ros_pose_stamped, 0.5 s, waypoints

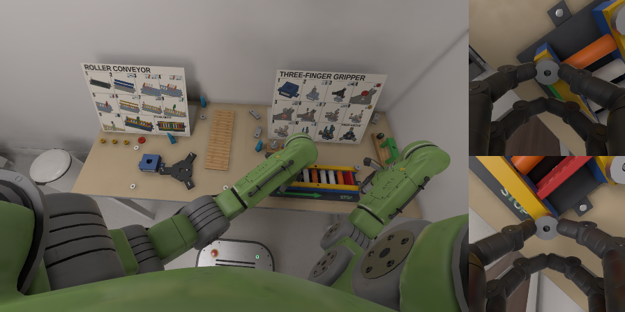R 379 -471 79, 0 0 -100, 79 -62 0, 16, tips 19 -16 145, 18 16 145, -18 5 141, -18 -5 141. L 379 -152 78, 0 0 -100, 81 -58 0, 16, tips 18 16 146, 18 -16 146, -18 -5 142, -18 5 142. Base. Camera 97 2 800, 47 4 -88, 8 -100 0
right_pose: {position: {x: 0.3795, y: -0.4714, z: 0.0790}, orientation: {x: 0.899, y: 0.439, z: 0.003, w: 0.000}}
right_gripper: {position: 0.0165}
right_thumb: {thumb_x: 0.0187, thumb_y: -0.0160, thumb_z: 0.1450}
right_index: {index_x: 0.0184, index_y: 0.0165, index_z: 0.1454}
right_middle: {middle_x: -0.0184, middle_y: 0.0049, middle_z: 0.1414}
right_ring: {ring_x: -0.0184, ring_y: -0.0050, ring_z: 0.1414}
left_pose: {position: {x: 0.3785, y: -0.1518, z: 0.0784}, orientation: {x: -0.890, y: -0.457, z: 0.000, w: 0.000}}
left_gripper: {position: 0.0164}
left_thumb: {thumb_x: 0.0184, thumb_y: 0.0163, thumb_z: 0.1456}
left_index: {index_x: 0.0184, index_y: -0.0161, index_z: 0.1459}
left_middle: {middle_x: -0.0184, middle_y: -0.0049, middle_z: 0.1421}
left_ring: {ring_x: -0.0184, ring_y: 0.0049, ring_z: 0.1421}
base: {forward: 0.0000, left: 0.0000, turn_left: 0.000}

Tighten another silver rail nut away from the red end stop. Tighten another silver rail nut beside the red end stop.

right_pose: {position: {x: 0.3726, y: -0.4583, z: 0.0795}, orientation: {x: 1.000, y: 0.018, z: -0.001, w: 0.000}}
right_gripper: {position: 0.0019}
right_thumb: {thumb_x: 0.0187, thumb_y: 0.0084, thumb_z: 0.1328}
right_index: {index_x: 0.0184, index_y: -0.0194, index_z: 0.1252}
right_middle: {middle_x: -0.0184, middle_y: -0.0189, middle_z: 0.1269}
right_ring: {ring_x: -0.0184, ring_y: 0.0187, ring_z: 0.1269}
left_pose: {position: {x: 0.3708, y: -0.1379, z: 0.0786}, orientation: {x: -0.999, y: -0.039, z: -0.001, w: 0.000}}
left_gripper: {position: 0.0016}
left_thumb: {thumb_x: 0.0184, thumb_y: -0.0103, thumb_z: 0.1318}
left_index: {index_x: 0.0184, index_y: 0.0218, index_z: 0.1239}
left_middle: {middle_x: -0.0184, middle_y: 0.0205, middle_z: 0.1253}
left_ring: {ring_x: -0.0184, ring_y: -0.0207, ring_z: 0.1253}
